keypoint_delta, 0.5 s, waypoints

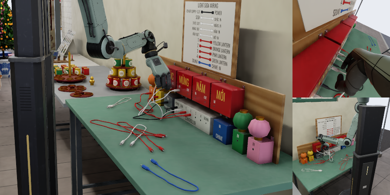R 97 414 1926, 15 96 24, 37 17 -91, 9, tips 22 36 129, 23 77 131, 8 52 89, -13 49 80. Base. Camera 546, 0 23 97, 100 -2 0

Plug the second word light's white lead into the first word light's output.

R505506501499499505502501497t500500500i500500500m500500500r500500499
